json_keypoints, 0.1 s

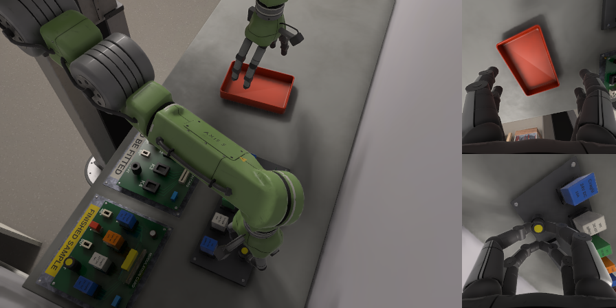R 684 -163 48, -2 0 -100, -98 21 1, 15, tips 18 -16 146, 18 15 145, -18 5 145, -18 -5 145. L 422 180 127, 0 0 -100, 0 -100 0, 126, tips 18 74 147, 18 -74 147, -18 -74 147, -18 74 147. Base. Camera 760 -361 766, -30 40 -87, 75 66 4
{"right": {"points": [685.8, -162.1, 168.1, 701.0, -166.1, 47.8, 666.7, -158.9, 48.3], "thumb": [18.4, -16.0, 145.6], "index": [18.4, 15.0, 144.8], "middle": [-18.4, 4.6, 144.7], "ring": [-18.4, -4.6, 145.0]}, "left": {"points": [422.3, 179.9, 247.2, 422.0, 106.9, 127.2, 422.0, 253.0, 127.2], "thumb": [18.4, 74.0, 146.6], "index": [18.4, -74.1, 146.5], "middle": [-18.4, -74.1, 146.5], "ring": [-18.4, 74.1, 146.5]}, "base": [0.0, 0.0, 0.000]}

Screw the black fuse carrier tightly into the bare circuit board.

{"right": {"points": [678.6, -162.1, 192.0, 686.4, -164.4, 71.8, 666.8, -160.8, 72.1], "thumb": [18.4, 14.4, 127.7], "index": [18.4, -25.7, 118.2], "middle": [-18.4, -34.5, 113.4], "ring": [-18.4, 34.7, 113.6]}, "left": {"points": [421.9, 179.9, 247.3, 421.7, 106.9, 127.3, 421.7, 253.0, 127.3]}}
